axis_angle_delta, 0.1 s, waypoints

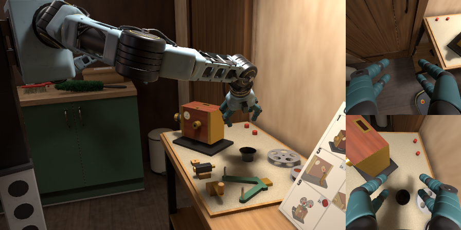R 560 -374 153, 43 43 -79, 85 -49 20, 64, tips 19 -40 131, 19 40 131, -19 40 131, -19 -40 131. L 521 217 208, 58 -29 -76, -45 -89 -1, 57, tips 19 37 131, 19 -37 131, -19 -37 131, -19 37 131. Base. Camera -81 -1028 456, 48 82 -31, 85 -52 -5

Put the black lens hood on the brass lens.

right position: 0.3 -1.5 -1.4; rotation: 0.44 -0.05 -0.90 15.2; gripper: 6.3; thumb: 0.0 0.0 0.0; index: 0.0 0.0 -0.1; middle: 0.0 0.0 0.0; ring: 0.0 0.0 0.0
left position: 0.0 0.2 0.1; rotation: -0.36 0.28 0.89 1.7; gripper: 5.8; thumb: 0.0 0.0 0.0; middle: 0.0 0.0 0.0; ring: 0.0 0.0 0.0
base: 0.0 0.0 0.0
